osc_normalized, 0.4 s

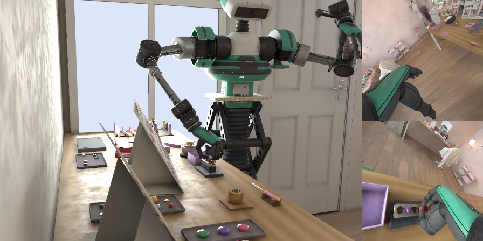R 443 -279 47, 0 1 -100, 42 91 0, 2, tips 17 34 106, 18 58 108, 6 44 67, -10 41 60, -21 40 54. L 434 275 439, 0 0 -100, -100 0 0, 96, tips 15 12 123, 21 -106 124, 4 -106 125, -13 -107 122, -28 -104 102. Base. Camera 1620 -643 391, -97 21 -15, 21 98 1

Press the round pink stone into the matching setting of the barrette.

[-0.005, 0.002, -0.031, 0.000, 0.000, 0.000, 1.00, 0.000, 0.000, 0.000, 0.000, 0.000, 0.000, 0.000, 0.000, 0.000, 0.000, 0.000, 0.000, 0.000, 0.000, 0.000, 0.000, 0.000, 0.000, 0.000, 0.000, 0.000, -1.00, 0.000, 0.000, 0.000, 0.000, 0.000, 0.000, 0.000, 0.000, 0.000, 0.000, 0.000, 0.000, 0.000, 0.000, 0.000, 0.000, 0.000, 0.000]
